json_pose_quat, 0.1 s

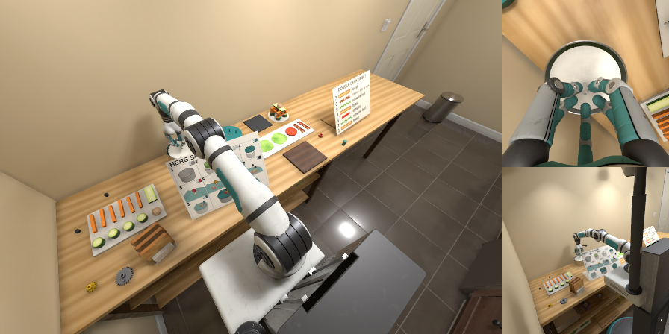R 801 44 985, 0 -1 -100, 5 100 -1, 27, tips 0 -21 147, 21 -7 147, 12 17 147, -13 18 146, -21 -7 147. Base. Camera 5 143 1662, 50 -36 -79, -59 -81 0
{"arm": {"position": [0.801, 0.044, 0.985], "rotation": [0.001, 0.025, 1.000, -0.003], "gripper": 0.027, "thumb": [0.000, -0.021, 0.147], "index": [0.021, -0.007, 0.147], "middle": [0.012, 0.017, 0.147], "ring": [-0.013, 0.018, 0.146], "little": [-0.021, -0.007, 0.147]}, "base": [0.000, 0.000, 0.000]}

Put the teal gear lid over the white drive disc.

{"arm": {"position": [0.800, 0.044, 0.989], "rotation": [-0.001, 0.025, 1.000, -0.004], "gripper": 0.024, "index": [0.019, -0.006, 0.146], "middle": [0.012, 0.017, 0.146], "ring": [-0.012, 0.017, 0.146], "little": [-0.020, -0.006, 0.147]}}
